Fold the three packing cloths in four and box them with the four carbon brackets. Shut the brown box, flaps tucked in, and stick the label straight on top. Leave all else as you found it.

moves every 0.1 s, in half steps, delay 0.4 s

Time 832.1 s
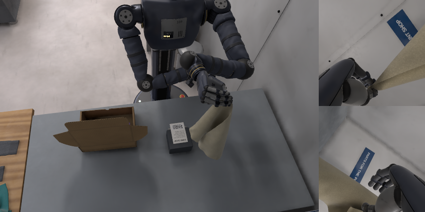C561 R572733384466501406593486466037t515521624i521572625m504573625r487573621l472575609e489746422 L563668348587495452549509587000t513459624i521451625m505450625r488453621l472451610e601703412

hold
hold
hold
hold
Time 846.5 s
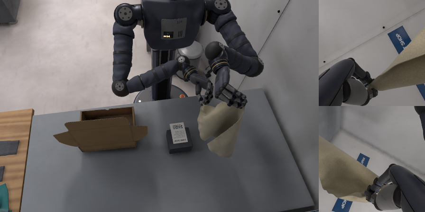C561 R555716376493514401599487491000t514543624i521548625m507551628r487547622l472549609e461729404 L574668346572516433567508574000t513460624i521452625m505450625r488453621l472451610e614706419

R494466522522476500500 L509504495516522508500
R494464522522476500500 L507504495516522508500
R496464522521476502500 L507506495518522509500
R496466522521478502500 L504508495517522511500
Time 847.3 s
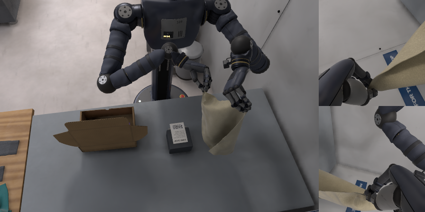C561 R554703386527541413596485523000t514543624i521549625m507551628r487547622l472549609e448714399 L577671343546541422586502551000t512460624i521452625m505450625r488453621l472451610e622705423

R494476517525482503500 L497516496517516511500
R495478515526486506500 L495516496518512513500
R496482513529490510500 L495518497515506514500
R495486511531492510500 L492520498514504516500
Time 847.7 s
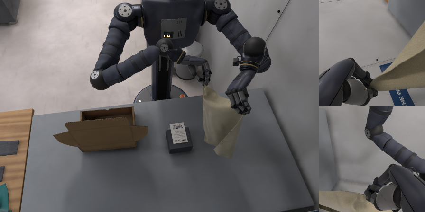C561 R553698391541554426591481536000t514543624i521549625m507551627r487547622l472549609e442706398 L577674342531554421593502538000t512460624i521453625m505450625r488453621l472451610e623705423

R495488511531492510500 L492522498514504516500
R495488511528494511500 L490522497517504515500
R495490511528494511500 L487522498517504515500
R493492510531492510500 L487524498515504514500
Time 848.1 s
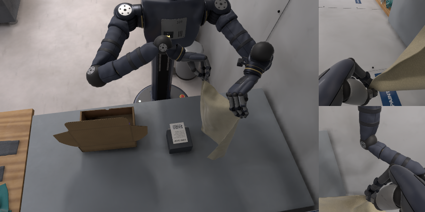C561 R552694394544569443589478541000t514543624i521549625m507550627r487547622l472549609e440699397 L576678342519565427595507532000t512460624i521453625m505450625r488453621l472451610e622705423

R494494508531492510500 L489524499514504516500
R495494506529492510500 L487526500514504516500
R495494506529492510500 L487526500515504514500
R495496506526494510500 L489522499514504513500
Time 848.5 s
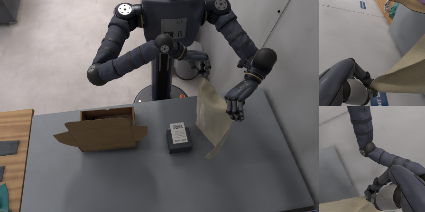C561 R551692397541581458588477540000t514543624i521549625m507550627r487547622l472549609e442695396 L573683342510574434594514530000t512460624i521453625m505450625r488453621l472451610e620707422

R495496506522496509500 L489518499512504512500
R497498505517496506500 L492516498509502509500
R498498504512496503500 L496510500506502505500
R497500501507498504500 L497504501
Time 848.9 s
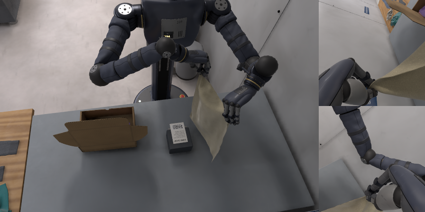C561 R550691399536591480588474540000t513543624i521548625m507551628r487547622l472549609e444694395 L570688342500582442593521529000t512460624i521453625m505450625r488453621l472451610e618710422

hold
hold
hold
hold
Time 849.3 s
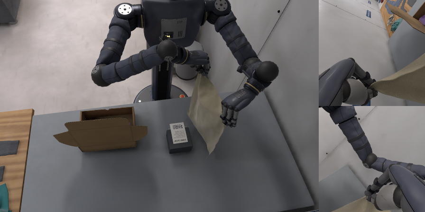C561 R549691401532594494588473540000t513543624i521548625m507551628r487547622l472549609e447694394 L568692342493585448592525529000t512460624i521453625m505450625r488453621l472451610e617711422

hold
hold
hold
hold
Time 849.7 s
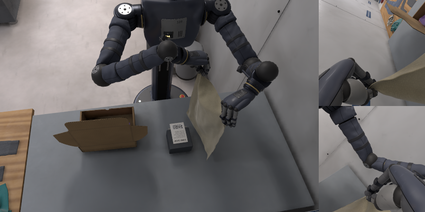C561 R548691401531595494588473539000t513543624i521548625m507551628r487547622l472549609e447694394 L568692342493585448592525529000t512460624i521453625m505450625r488453621l472451610e617711422

hold
hold
hold
hold
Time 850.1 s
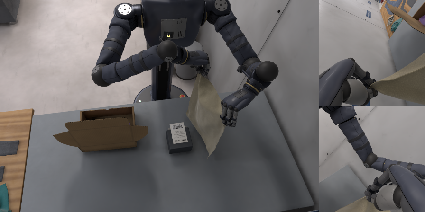C561 R548691401531595494588473539000t513543624i521548625m507551628r487547622l472549609e447694394 L568692342493585448592525529000t512460624i521453625m505450625r488453621l472451610e617711422

hold
hold
hold
hold
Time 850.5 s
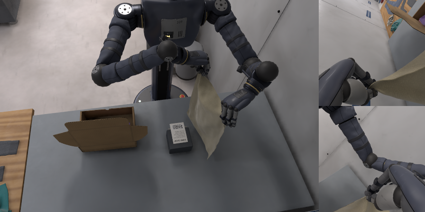C561 R548691401531595494588473539000t513543624i521548625m507551628r487547622l472549609e447694394 L568692342493585448592525529000t512460624i521453625m505450625r488453621l472451610e617711422

hold
R499502502 L501504498
R498504504 L499508497501500503500
R496504503502500501500 L498510495
R497504501 L498508495
R497506501e490498502 L499508497
R496506503502502501500 L499510497
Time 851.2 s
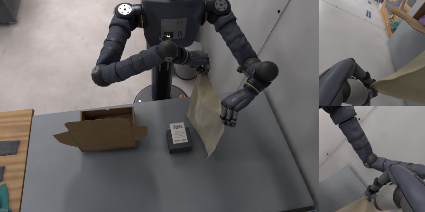C561 R548691401531595494588473539000t513543624i521548625m507551628r487547622l472549609e447694394 L568692342493585448592525529000t512460624i521453625m505450625r488453621l472451610e617711422

R496504503 L499510497
R496504503502500501500 L498508495
R497504501 L498508495
R497504501502500501500 L498508495
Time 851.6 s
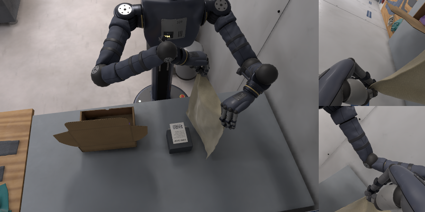C561 R548693401531595495588473539000t513543624i521548625m507551628r487547622l472549609e446695395 L568694341492585449592526529000t512460624i521453625m505450625r488453621l472451610e616712422

hold
hold
hold
hold
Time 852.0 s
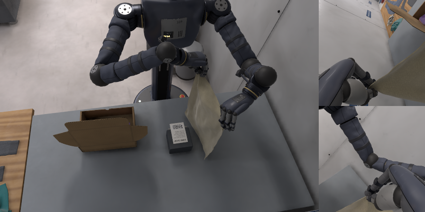C561 R547694402530595496588473538000t513543624i521548625m507551628r487547622l472549609e445695395 L568696340492585449592526529000t512460624i521453625m505450625r488453621l472451610e616713422

hold
hold
hold
hold
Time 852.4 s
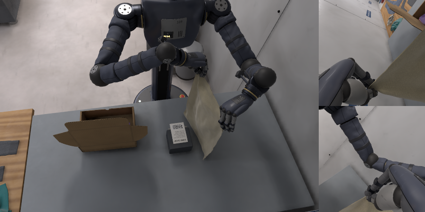C561 R547694402530595497588473538000t513543624i521548625m507551628r487547622l472549609e445695395 L568697339492585449592526529000t512460624i521453625m505450625r488453621l472451610e616714422

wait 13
R544508515 L544508515
R588516530 L588516530
R614522540 L616522537499502502500
R615524538 L616524537
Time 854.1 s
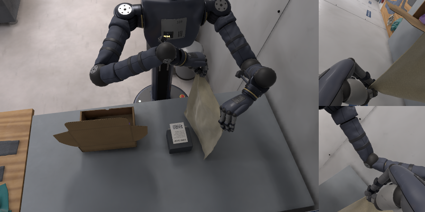C561 R547694402530595497588473538000t513543624i521548625m507551628r487547622l472549609e445695395 L568697339492585449592526529000t512460624i521453625m505450625r488453621l472451610e616714422

R600528533 L598530532
R576532526 L576532526
R553532519 L553530519
R536528513e528504502 L536526513
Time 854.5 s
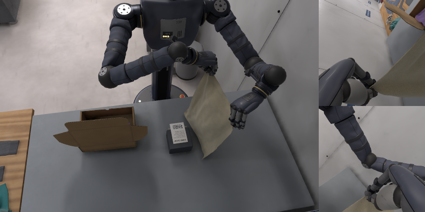C561 R561697407530595497588473538000t513543624i521548625m507551628r487547622l472549609e457694393 L582699344492585448592526528000t512460624i521453625m505450625r488453621l472451610e624717429

R519516507e513504502 L520516505
Re500502500 L506506501
hold
hold
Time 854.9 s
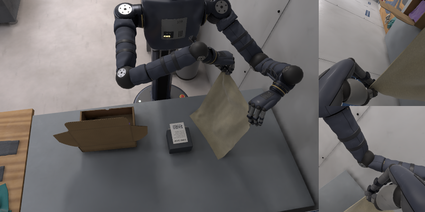C561 R579703412530595497588474538000t513543624i521548625m507551628r487547622l472549609e473695392 L600706350491585448592527528000t512460624i521453625m505450625r488453621l472451610e632720438

hold
R502500501
L502500501
hold
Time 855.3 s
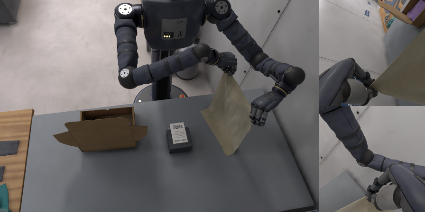C561 R582705413530595497588473538000t513543624i521548625m507551628r487547622l472549609e474696393 L603708350491585448592527528000t512460624i521453625m505450625r488453621l472451610e633721440

hold
hold
hold
hold
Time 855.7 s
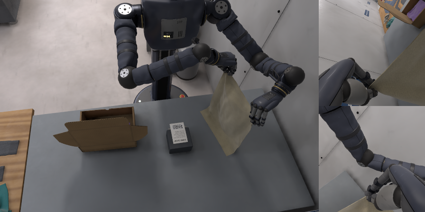C561 R582705413530595497588473538000t513543624i521548625m507551628r487547622l472549609e474696393 L602708350491585448592526528000t512460624i521453625m505450625r488453621l472451610e633721440

hold
hold
hold
hold
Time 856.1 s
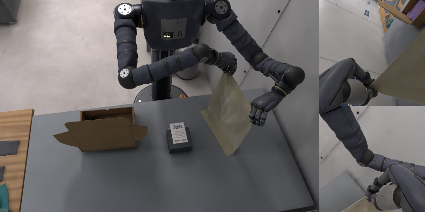C561 R582705413530595497588473538000t513543624i521548625m507551628r487547622l472549609e474696393 L602708350491585448592526528000t512460624i521453625m505450625r488453621l472451610e633721440

hold
hold
hold
hold
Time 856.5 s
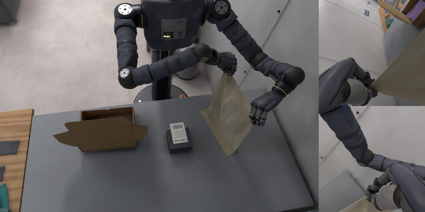C561 R582705413530595497588473538000t513543624i521548625m507551628r487547622l472549609e474696393 L602708350491585448592526528000t512460624i521453625m505450625r488453621l472451610e633721440

hold
hold
hold
R513516504504500497500 L513516504504498497500
